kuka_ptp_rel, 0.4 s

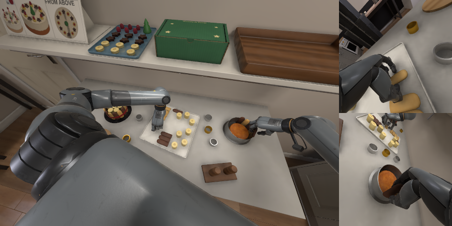R joints 35 64 -45 99 90 -54 -57, 576 -242 93, 18 -9 -98, 16 99 -6, 17, tips 17 30 123, 25 63 125, 6 63 124, -13 40 66. L joints 22 64 -49 110 86 -89 -119, 376 275 6, 12 1 -99, 94 32 12, 19, tips 17 -22 108, 26 -70 109, 6 -44 74, -13 -41 66. Torso joints 736. Base. Head 30 56. Camera 112 35 659, 48 28 -83, 50 -87 0

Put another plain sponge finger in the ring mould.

R: GRIP(3.9)
R: SET_thumb({thumb_x 0.0, thumb_y 1.9, thumb_z 0.0})
R: SET_index({index_x -1.2, index_y -5.7, index_z 0.1})
R: SET_middle({middle_x 0.0, middle_y -6.7, middle_z 0.1})
L: GRIP(19.5)
